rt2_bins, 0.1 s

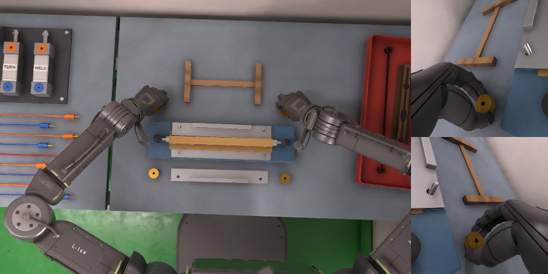R 512 -106 23, 0 0 -100, 77 64 0, 24, tips 13 21 105, 20 57 106, 5 58 105, -8 33 56, -18 33 49. L 514 254 22, 0 -1 -100, -76 65 0, 25, tips 13 -20 105, 20 -58 105, 5 -56 106, -8 -33 55, -18 -33 51. Base. Camera 300 108 1240, 11 1 -99, 3 -100 0

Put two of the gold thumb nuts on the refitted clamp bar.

0 128 128 128 128 128 128 229 128 125 128 128 130 128 128 130 128 128 128 128 128 128 128 128 128 128 128 128 128 228 127 131 128 128 129 128 128 125 127 128 128 128 128 128 128 128 128 128
